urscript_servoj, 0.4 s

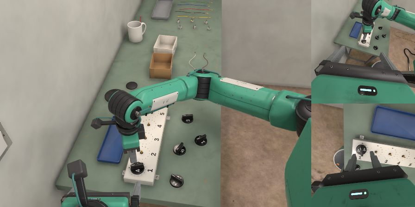R joints 71 36 -58 102 -102 113 39, 587 -191 109, 0 0 -100, 34 -94 0, 43. L joints 75 33 -43 106 -81 80 -11, 564 46 309, 11 -78 -62, -99 -15 2, 110. Torso joints 568. Camera 400 324 842, 14 -71 -69, -98 -17 -3
servoj([1.2446, 0.6365, -1.0156, 1.7752, -1.7743, 1.9653, 0.6761]) # right
rq_move(155) # right
servoj([1.3023, 0.5816, -0.7469, 1.8516, -1.4083, 1.3922, -0.1994]) # left
rq_move(0) # left
set_torso([0.568])

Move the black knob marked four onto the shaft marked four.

servoj([1.2453, 0.6438, -1.0283, 1.7848, -1.7702, 1.9533, 0.6830]) # right
servoj([1.3031, 0.5813, -0.7467, 1.8513, -1.4080, 1.3926, -0.1989]) # left
